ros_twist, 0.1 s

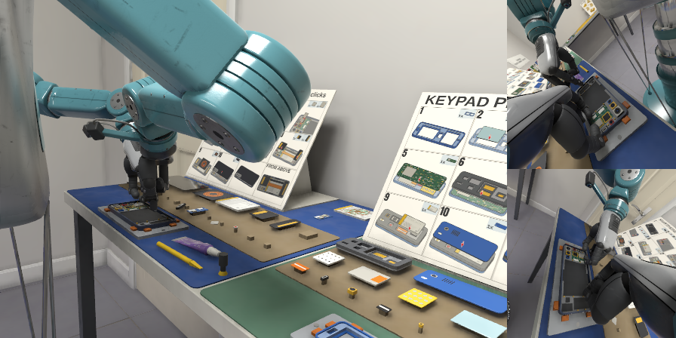R 332 -8 41, 0 0 -100, 57 82 0, 0, tips 22 44 81, 17 48 124, 6 44 74. L 351 106 15, 0 -2 -100, 1 100 -2, 8, tips 18 -31 106, 18 -63 108, 7 -43 74. Base. Camera 24 -680 252, 61 77 -19, 78 -62 4

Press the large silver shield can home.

right_twist: {linear: {x: 0.000, y: 0.000, z: 0.000}, angular: {x: 0.00, y: 0.00, z: 0.00}}
right_gripper: {position: 0.000}
right_thumb: {thumb_x: 0.000, thumb_y: 0.000, thumb_z: 0.000}
right_index: {index_x: 0.000, index_y: 0.000, index_z: 0.000}
right_middle: {middle_x: 0.000, middle_y: 0.000, middle_z: 0.000}
left_twist: {linear: {x: 0.001, y: 0.000, z: 0.065}, angular: {x: 0.00, y: 0.00, z: 0.00}}
left_gripper: {position: 0.007}
left_thumb: {thumb_x: 0.000, thumb_y: 0.000, thumb_z: 0.000}
left_index: {index_x: 0.000, index_y: 0.000, index_z: 0.000}
left_middle: {middle_x: 0.000, middle_y: 0.000, middle_z: 0.000}
cmd_vel: {linear: {x: 0.000, y: 0.000}, angular: {z: 0.00}}
